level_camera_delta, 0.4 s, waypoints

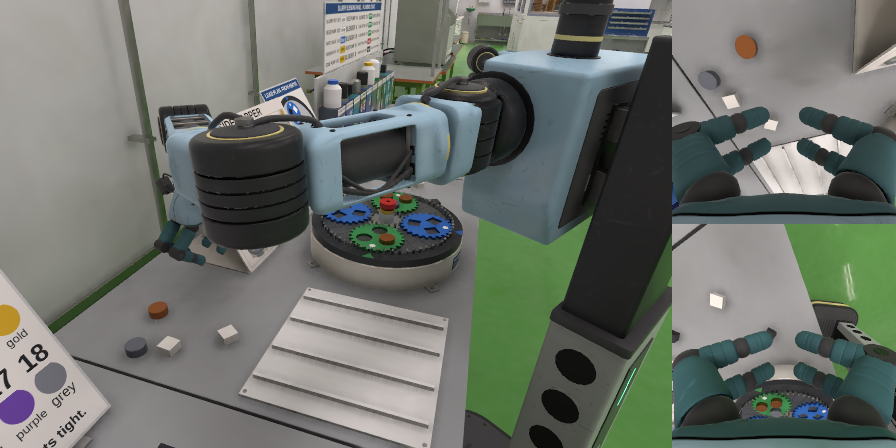R 358 348 1103, 0 100 0, 73 0 -68, 19, tips 19 -17 109, 19 18 109, -19 17 109, -19 -17 109. L -208 394 608, 0 100 1, 59 -1 81, 25, tips 19 21 110, 19 -21 109, -19 -21 109, -19 21 109. Base. Camera 503, 1 47 88, 100 -3 0

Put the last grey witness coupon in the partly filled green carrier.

R499500500500500500501t500500500i500500500m500500500r500500500 L478513478499489501501t500500500i500500500m500500500r500500500
